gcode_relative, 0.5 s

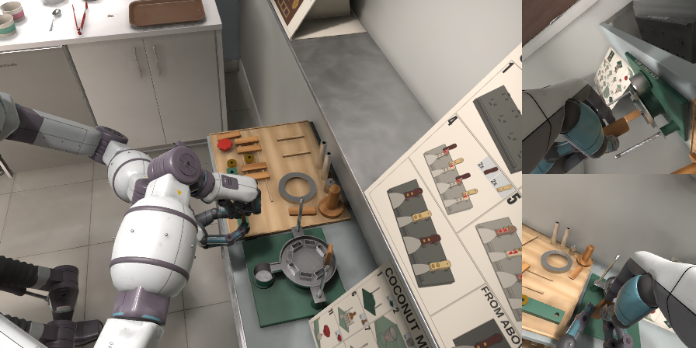R 732 -122 195, 11 3 -99, 99 -12 10, 0, tips 22 44 153, 25 69 155, 9 54 87. L 723 -122 149, 100 0 0, 0 100 0, 23, tips 21 -34 154, 30 -78 155, 5 -78 155. Base. Camera 633 -705 1027, 16 63 -76, 98 -22 2

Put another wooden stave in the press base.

T1 G91 G1 X9.0 Y-4.9 Z-1.3 A0.0 B0.0 C0.5 S0.2
T1 M100 (middle) 0.0 0.3 -5.0
T2 G91 G1 X-11.1 Y0.0 Z0.1 A0.0 B0.0 C0.0 S35.5
T2 M100 (thumb) -0.1 7.0 0.2
T2 M100 (index) 0.1 -8.1 0.3
T2 M100 (middle) -0.1 -6.7 0.2
